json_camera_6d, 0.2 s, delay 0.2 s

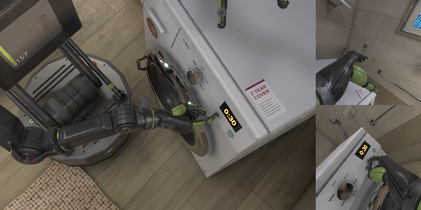R 118 -5 949, 66 -56 49, 70 70 -15, 0, tips 33 78 95, 28 107 122, 5 40 64, -10 38 59, -22 38 55. L 178 -177 617, 31 94 11, -93 28 23, 96, tips 15 12 123, 21 -106 124, 4 -106 125, -13 -107 122, -28 -104 102. Camera 1637, -1 -32 -95
{"right": {"position": [0.118, -0.005, 0.949], "rotation": [0.260, -0.444, -0.858, 0.701, 0.697, -0.148], "gripper": 0.000, "thumb": [0.033, 0.078, 0.095], "index": [0.028, 0.107, 0.122], "middle": [0.005, 0.040, 0.064], "ring": [-0.010, 0.038, 0.059], "little": [-0.022, 0.038, 0.055]}, "left": {"position": [0.178, -0.177, 0.617], "rotation": [-0.187, 0.176, -0.967, -0.931, 0.281, 0.231], "gripper": 0.096, "thumb": [0.015, 0.012, 0.123], "index": [0.021, -0.106, 0.124], "middle": [0.004, -0.106, 0.125], "ring": [-0.013, -0.107, 0.122], "little": [-0.028, -0.104, 0.102]}}

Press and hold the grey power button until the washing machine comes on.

{"right": {"position": [0.111, -0.004, 0.947], "rotation": [0.265, -0.443, -0.856, 0.713, 0.688, -0.135], "gripper": 0.000, "thumb": [0.033, 0.078, 0.095], "index": [0.029, 0.112, 0.121], "middle": [0.005, 0.040, 0.064], "ring": [-0.010, 0.037, 0.060], "little": [-0.021, 0.038, 0.055]}, "left": {"position": [0.180, -0.178, 0.618], "rotation": [-0.186, 0.176, -0.966, -0.932, 0.281, 0.231], "gripper": 0.096, "thumb": [0.015, 0.012, 0.123], "index": [0.021, -0.106, 0.124], "middle": [0.004, -0.106, 0.125], "ring": [-0.013, -0.107, 0.122], "little": [-0.028, -0.104, 0.102]}}
